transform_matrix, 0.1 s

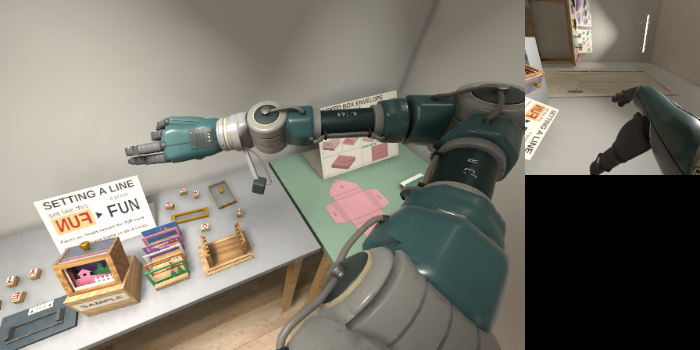R 504 -203 460, 86 15 -49, 5 93 37, 96, tips 15 -12 123, 23 106 124, 6 106 125, -10 40 66, -21 39 60. Base. Camera 106 -65 777, 47 -51 -72, -74 -68 0
matrix: -0.507 0.049 0.861 0.504 0.344 0.927 0.149 -0.203 -0.791 0.371 -0.486 0.460; gripper: 0.096; thumb: 0.015 -0.012 0.123; index: 0.023 0.106 0.124; middle: 0.006 0.106 0.125; ring: -0.010 0.040 0.066; little: -0.021 0.039 0.060
base: 0.000 0.000 0.000

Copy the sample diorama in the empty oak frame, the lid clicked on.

matrix: -0.446 0.369 0.816 0.539 0.720 0.689 0.082 -0.224 -0.532 0.624 -0.573 0.448; middle: 0.005 0.106 0.125; little: -0.021 0.039 0.061
